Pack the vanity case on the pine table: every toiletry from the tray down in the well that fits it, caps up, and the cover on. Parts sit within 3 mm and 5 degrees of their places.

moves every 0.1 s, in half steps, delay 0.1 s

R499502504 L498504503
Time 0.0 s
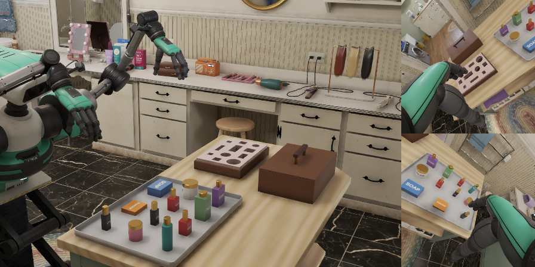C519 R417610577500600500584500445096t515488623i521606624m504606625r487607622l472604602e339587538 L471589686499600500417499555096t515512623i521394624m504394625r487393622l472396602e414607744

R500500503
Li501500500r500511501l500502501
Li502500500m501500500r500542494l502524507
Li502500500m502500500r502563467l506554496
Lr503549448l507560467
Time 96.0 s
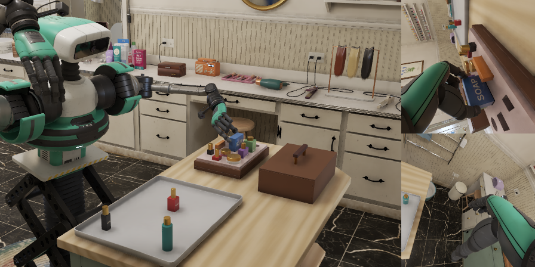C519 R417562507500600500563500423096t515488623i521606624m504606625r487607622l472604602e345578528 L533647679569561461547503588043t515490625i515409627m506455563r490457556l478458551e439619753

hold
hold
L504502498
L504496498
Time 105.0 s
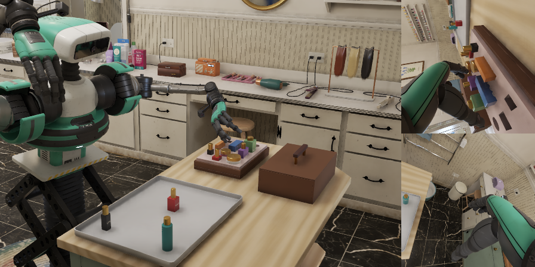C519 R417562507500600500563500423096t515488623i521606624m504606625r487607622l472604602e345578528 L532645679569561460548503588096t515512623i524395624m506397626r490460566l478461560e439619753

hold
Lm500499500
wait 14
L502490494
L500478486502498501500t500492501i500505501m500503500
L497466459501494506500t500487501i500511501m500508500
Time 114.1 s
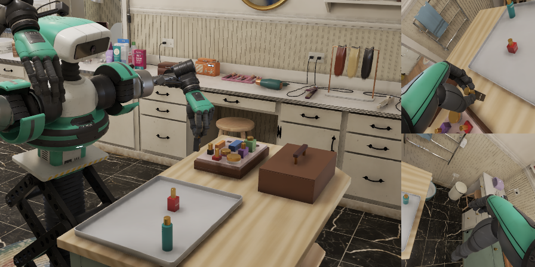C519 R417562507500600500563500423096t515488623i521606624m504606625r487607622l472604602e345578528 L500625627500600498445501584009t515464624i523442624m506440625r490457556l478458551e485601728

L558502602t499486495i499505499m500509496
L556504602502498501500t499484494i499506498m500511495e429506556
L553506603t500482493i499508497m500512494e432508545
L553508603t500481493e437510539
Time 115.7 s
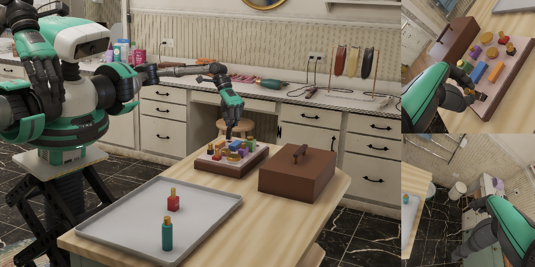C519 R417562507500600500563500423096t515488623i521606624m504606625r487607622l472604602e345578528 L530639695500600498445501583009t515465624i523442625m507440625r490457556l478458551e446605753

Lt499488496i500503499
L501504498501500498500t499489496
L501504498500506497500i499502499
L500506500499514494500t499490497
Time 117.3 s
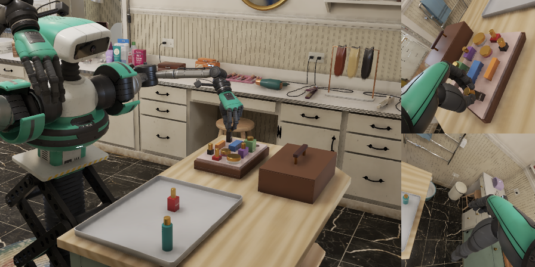C519 R417562507500600500563500423096t515488623i521606624m504606625r487607622l472604602e345578528 L530643695505600497456505590008t515464624i523442624m505440625r490457556l478458551e444607753

L501524498
L503528500t500484494
L503526500t500488496i499504499m500509496
L501520498t500496499i500501500m500503499
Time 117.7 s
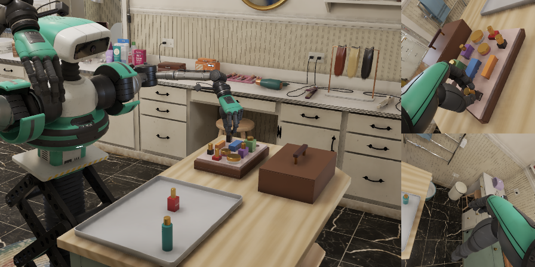C519 R417562507500600500563500423096t515488623i521606624m504606625r487607622l472604602e345578528 L530647695505600497456505590008t515464624i523442624m505440625r490457556l478458551e444607753

L501512498t500501500i500499500m500499500
L500508500t500501500i500499500m500499500
Lt500501500i500498500m500498500
Lt500502500i500498500m500498500
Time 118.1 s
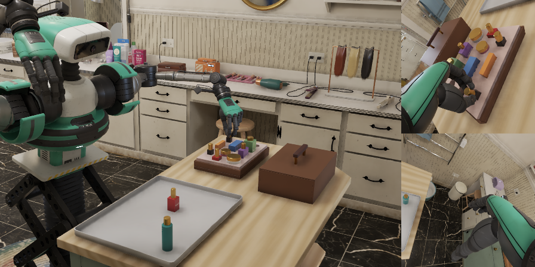C519 R417562507500600500563500423096t515488623i521606624m504606625r487607622l472604602e345578528 L530649695505600497456505590012t515467624i523441625m505439626r490457556l478458551e444607753

L502500497t500504500i500496500m500496500
L502488497r500500501l500500501
L499476494t500503500i500497500r500502504l500502504
L493460475t500502500i500498500r500501503l500501503
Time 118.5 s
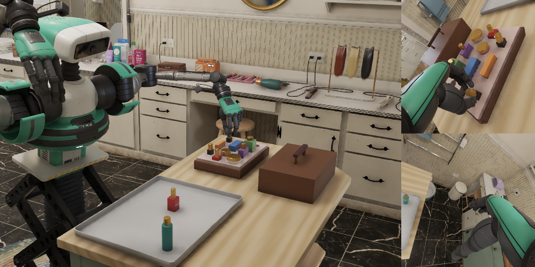C519 R417562507500600500563500423096t515488623i521606624m504606625r487607622l472604602e345578528 L530647695505600497456505590020t515470624i523437625m505435626r490457557l478458551e444607753

L483450451t500503500i500496500m501498499r500502506l501502505e512498496
L472452425502498501500t500505501i500495501m501496500r500500504l501500503e518496495
L466462406t500504500r500500504l500500503e527494492
L461472395500498503500r500500502l500500502e537492489
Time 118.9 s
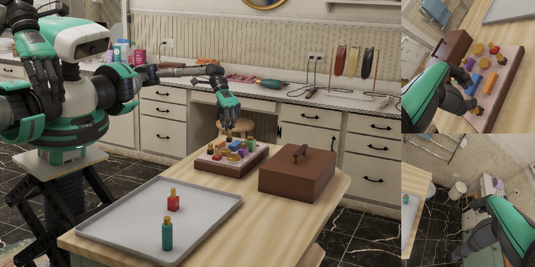C519 R417562507500600500563500423096t515488623i521606624m504606625r487607622l472604602e345578528 L525637684505600497455505589028t515474625i523432625m506432625r490459563l478460557e446606753

L459480391i500499500r500500502
L459484391499496502500r500500502l501500501
L459488391l501500501
L459492391499498502500r500501501
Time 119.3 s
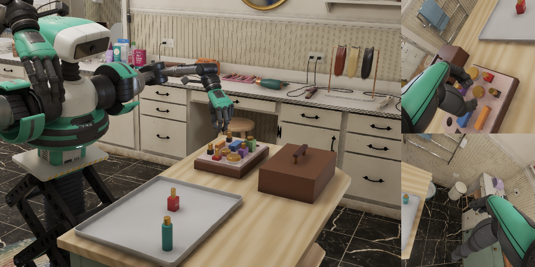C519 R417562507500600500563500423096t515488623i521606624m504606625r487607622l472604602e345578528 L517632662504600498453504588030t514476624i523431626m506431625r490459565l478460559e454604750

L459494391500498503500
L459496391
L459498391500496500500
L459502391499496502500
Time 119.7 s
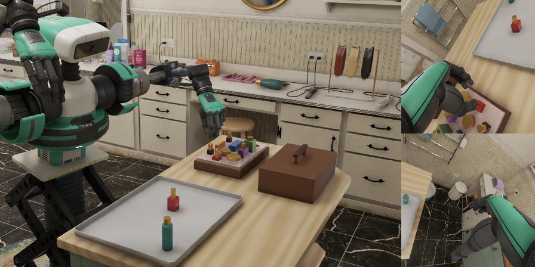C519 R417562507500600500563500423096t515488623i521606624m504606625r487607622l472604602e345578528 L508631640503600499452503588030t514476624i523430626m506431625r490460566l479460559e469601742

L457504390
L459506391499498502500
L459506391500496500500e572490397
L458510393
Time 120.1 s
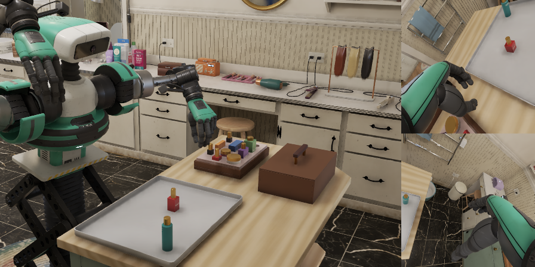C519 R417562507500600500563500422096t515488623i521606624m504606625r487607622l472604602e345578528 L500631618501600498450502587030t514476624i523430626m506431625r490460566l479460559e487602725

L458512393500498500500
L458518393500498503500
L459520391
L459526394499498502500e519496382
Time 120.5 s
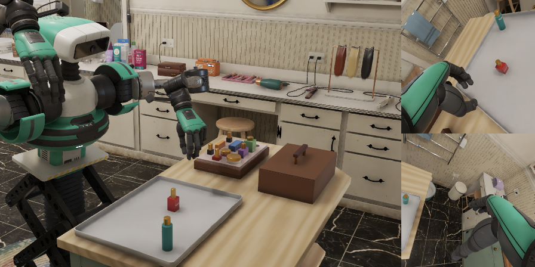C519 R417562507500600500563500422096t515488623i521606624m504606625r487607622l472604602e345578528 L491633596500600500449501586030t514476624i523430626m506430625r490460566l479460559e498601702

L462532398500496500500e510496388
L466540408e500502398
L471550423e498512423
L483548454
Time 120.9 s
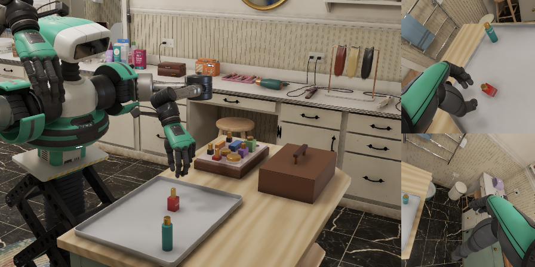C519 R417562506500600500563500423096t515488623i521606624m504606625r487607622l472604602e345578528 L484640576500600500447500585030t514476624i523430626m506430625r490460566l479460559e501601678

L494538481
L502522497
hold
L503504500
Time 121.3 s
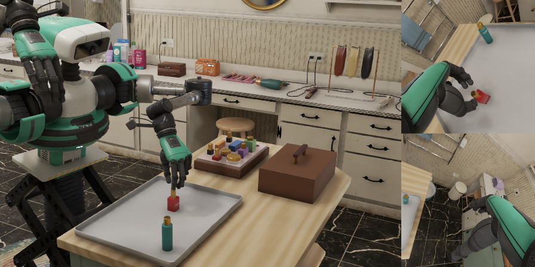C519 R417562507500600500563500423096t515488623i521606624m504606625r487607622l472604602e345578528 L482646572500600500447500585030t514476624i523430626m506430625r490460566l479460559e500604672

L503504500499500502500
hold
hold
L501510498
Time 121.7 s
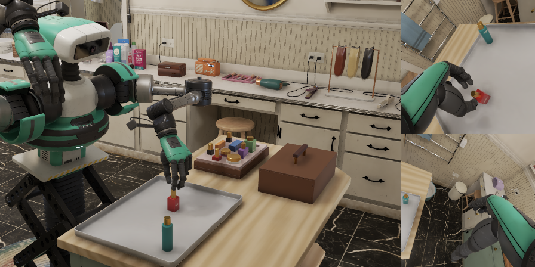C519 R417562507500600500563500423096t515488623i521606624m504606625r487607622l472604602e345578528 L482646572500600499447500585030t514476624i523430626m506430625r490460566l479460559e500604672

L501518498
L501528498
L503534500t501498501i500503500m500503500
L503530500t501493501i500509500m500509500
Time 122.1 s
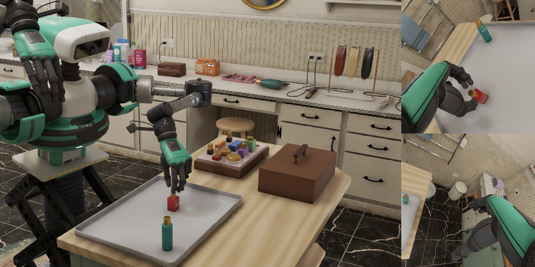C519 R417562507500600500563500423096t515488623i521606624m504606625r487607622l472604602e345578528 L482649572499600499447500585030t515476624i523431626m506431626r490460566l479460559e500605672

L503522500t500488500i500512500m500512500
L501512498t500494499i500503499m500503499
Lt501483494i499508497m500508496r500499498l500500499
Lt500497499i500503499m500503499r501500500l500501500
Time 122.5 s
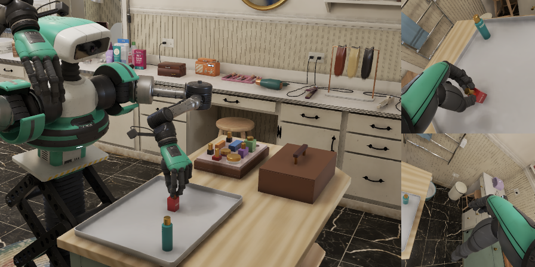C519 R417562507500600500563500423096t515488623i521606624m504606625r487607622l472604602e345578528 L482653572500600499447500585011t515466624i523440625m506439625r490460566l479460559e500608673

Lt501487496i499509498m499509497r500500498l500500499
Lt503476490i498514495m499514494r500500497l501500497
Lt504468485i497515494m499516492
Lt503471486m499514493r500500497
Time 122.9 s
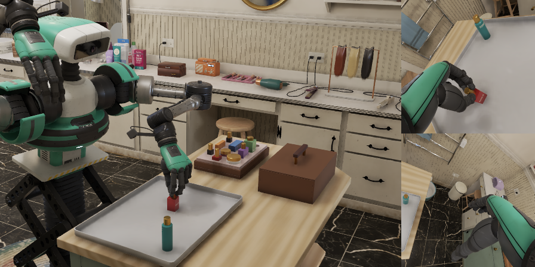C519 R417562507500600500563500423096t515488623i521606624m504606625r487607622l472604602e345578528 L482653572500600499447500585006t516463623i524444625m506442625r490460563l479461557e500608672

Lt503473487r500500497l500499498
L503492500t503476489i498513495m500513494l500499498
L505478503t502479491i498512495m501512494r500500497l500499498
L512458518t501481493i498511496m501511495l500499498
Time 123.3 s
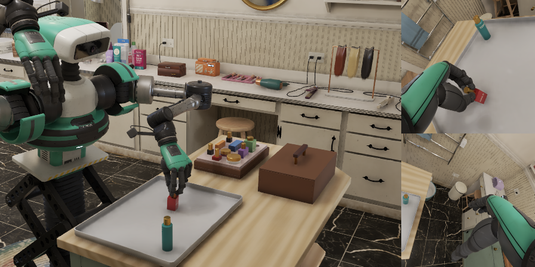C519 R417562507500600500563500423096t515488623i521606624m504606625r487607622l472604602e345578528 L482650572500600499447501585005t516462623i524443625m506442625r490460559l479460554e500607673

L521444539t500483493i497510496m500510495r500499497l500499498e505466545
L535440561t500484494i498509497m499510496l500499498
L544446577t500485494i498508497m499509496
L549458588t500486495r499499499
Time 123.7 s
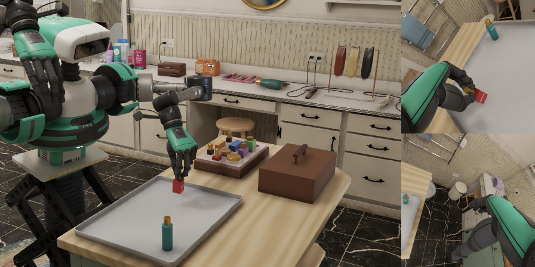C519 R417562507500600500563500423096t515488623i521606624m504606625r487607622l472604602e345578528 L487640581500600499447501585005t516463623i524443625m506442625r490459557l478458551e501602681

L551464591t500487495i498507497m500508496
L551470594r500498499
L553474595e470490603
L553478595t500485494i498508497m500509496e462492603
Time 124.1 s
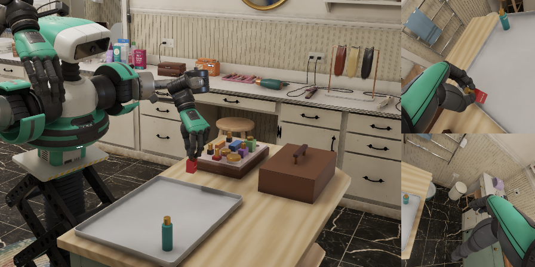C519 R417562507500600500563500423096t515488623i521606624m504606625r487607622l472604602e345578528 L496632600500600499447501585006t516463623i524443625m506442625r490457556l478458551e498601701

L553480598t500483494i498509497m499510496e455494596
L553484598t500482493m499510495
L555488597
L553490595
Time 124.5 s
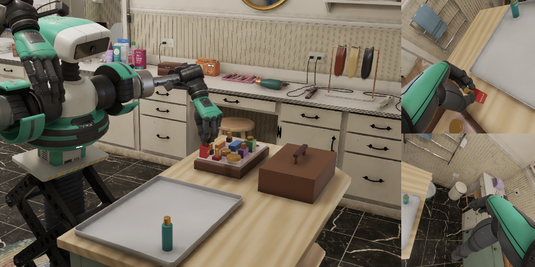C519 R417562507500600500563500423096t515488623i521606624m504606625r487607622l472604602e345578528 L507628620500600499447501585005t516463623i524444625m505442625r490457556l478458551e489600722

L555492597t501483494
L553494598
L553496598t500484494i498508497m500509496
L553500598t500485495
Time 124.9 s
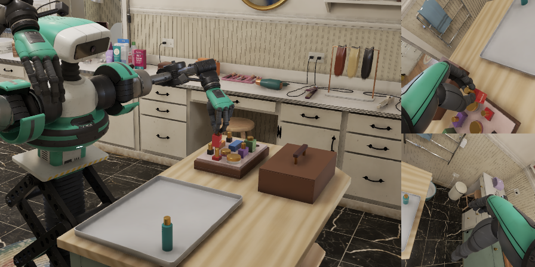C519 R417562507500600500563500423096t515488623i521606624m504606625r487607622l472604602e345578528 L517626641500600498447501585005t516463624i524444625m505442625r490457556l478458551e477601736

L555502597t500486495i498507497m500508496
L555504597e461508529
L553508598t500487495
L553512598
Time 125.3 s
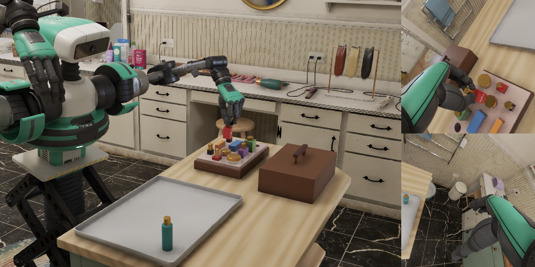C519 R417562507500600500563500423096t515488623i521606624m504606625r487607622l472604602e345578528 L527625661500600498447501585006t515463624i524444625m506442625r490457556l478458551e467602744

L552518597t500486495
L551524594t500484494i498508497
L549534590t500483494m500509496
L543546579
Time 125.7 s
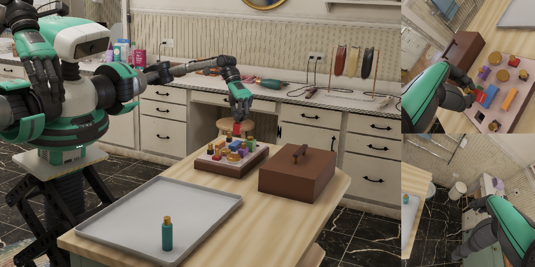C519 R417562507500600500563500423096t515488623i521606624m504606625r487607622l472604602e345578528 L538629681500600498447501585006t515463624i524444625m506442625r490457556l478458551e461603747

L535554561e492508504
L521548536
L510536514
L502522501t500485494
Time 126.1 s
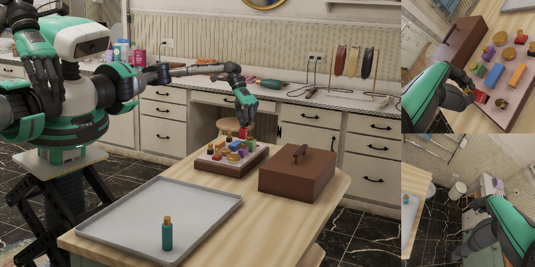C519 R417562507500600500563500423096t515488623i521606624m504606625r487607622l472604602e345578528 L543638692500600498447501585006t515463624i523444625m506442625r490457556l478458551e459604748

hold
hold
hold
L503504500497508498500
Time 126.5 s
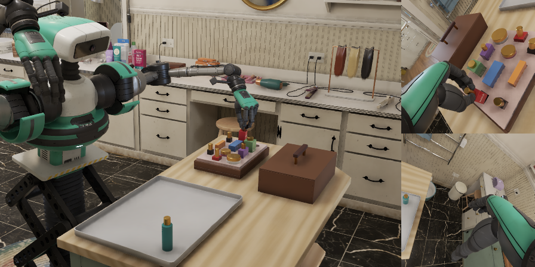C519 R417562507500600500563500423096t515488623i521606624m504606625r487607622l472604602e345578528 L543640692500600499447501585006t515463623i523444625m506442625r490457556l478458551e458604749

L502506501495516497500
L502508501495520497500
L502508501494518498500
L501512498496512499500
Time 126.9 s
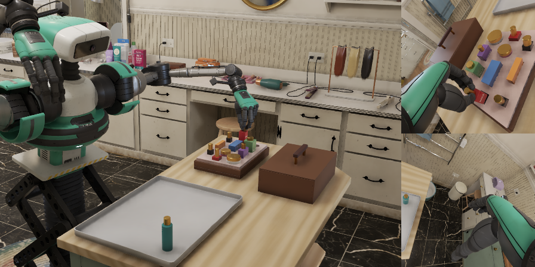C519 R417562507500600500563500423096t515488623i521606624m504606625r487607622l472604602e345578528 L543640693502600495457505590006t515463623i523444625m506442625r490457556l478458551e459604748

L501514498
L501516498
L500516500
hold
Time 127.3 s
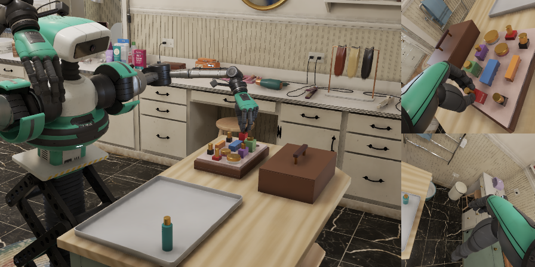C519 R417562507500600500563500423096t515488623i521606624m504606625r487607622l472604602e345578528 L543643693502600494460506591006t515463623i523444625m506442625r490457556l478458551e459604748

L503506500
hold
hold
L501514498
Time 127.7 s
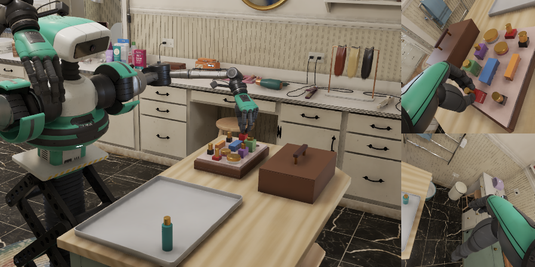C519 R417562507500600500563500423096t515488623i521606624m504606625r487607622l472604602e345578528 L543643693502600494460506591006t515463623i523444625m506442625r490457556l478458551e459604748

L501526498
L501530498
L501526498t500488496i499507498m500507497
L501518498t500496499i499502499m500503499
